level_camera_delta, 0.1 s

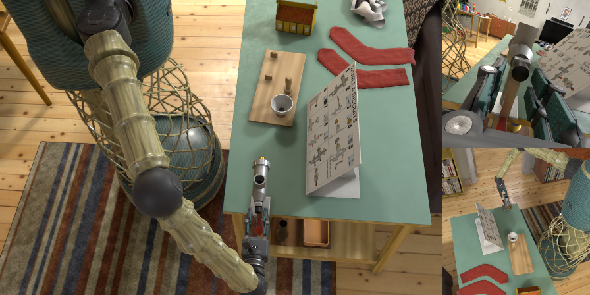R -6 1379 552, 11 7 99, 99 -1 -11, 37. Base. Camera 1489, -8 86 51, 100 9 0

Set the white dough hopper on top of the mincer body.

R500495497 B500500500
